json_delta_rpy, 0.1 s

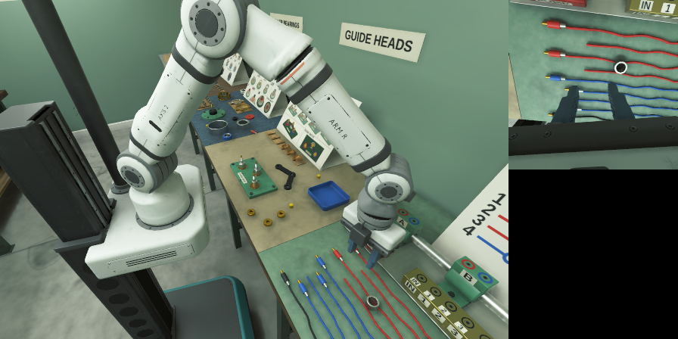R 509 -292 131, 0 0 -100, 35 -94 -1, 40. Base. Camera 222 -574 637, 15 79 -59, 97 -23 -6

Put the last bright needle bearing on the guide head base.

{"arm": {"position": {"x": 3.5, "y": -13.8, "z": -12.3}, "rotation": {"roll": -0.2, "pitch": 0.0, "yaw": -0.2}}}
